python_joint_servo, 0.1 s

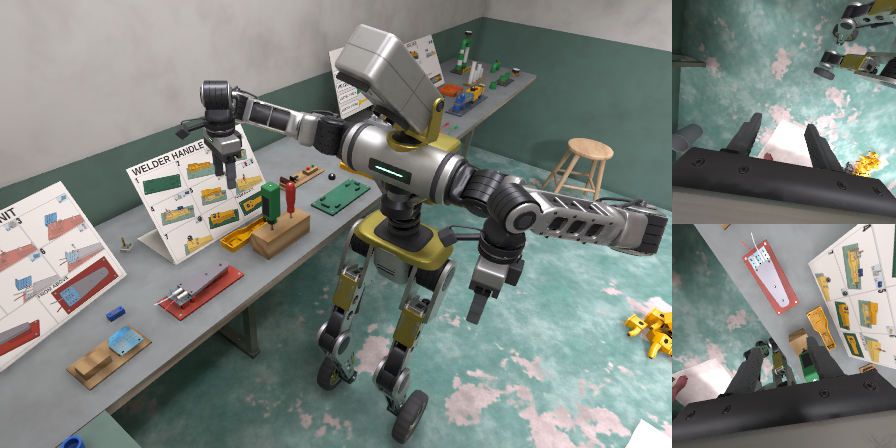R joints 106 74 -75 115 -72 115 64, 338 -330 318, 0 0 -100, -30 -95 0, 62. L joints 142 73 -117 115 -67 105 -39, 339 330 318, 0 0 -100, -99 -16 0, 60. Torso joints 434. Base. Camera 950 422 883, -67 -45 -59, -59 80 6
right.servo_j([1.846, 1.289, -1.312, 2.010, -1.257, 2.004, 1.109])
right.gripper.move(0.062)
left.servo_j([2.481, 1.268, -2.045, 2.005, -1.164, 1.828, -0.684])
left.gripper.move(0.060)
torso.move(0.434)
base.move(0.000, 0.000, 0.000)

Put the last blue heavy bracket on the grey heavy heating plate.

right.servo_j([1.845, 1.286, -1.313, 2.006, -1.258, 2.004, 1.107])
left.servo_j([2.478, 1.264, -2.047, 2.001, -1.164, 1.827, -0.686])
base.move(0.043, 0.000, 0.004)
